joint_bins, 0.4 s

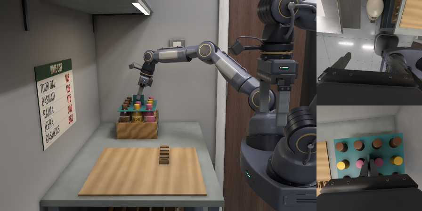R joints 28 44 0 41 -7 68 -31, 623 -531 189, 34 0 -94, 1 -100 0, 6. L joints -8 -26 -15 104 -27 98 -10, 218 381 336, 0 0 -100, 0 -100 0, 110. Torso joints 536. Base. Camera 437 1048 510, 5 -97 -23, -100 -5 -2

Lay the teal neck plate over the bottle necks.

128 127 128 130 128 127 128 69 128 128 128 128 128 128 128 255 128 128 128 128
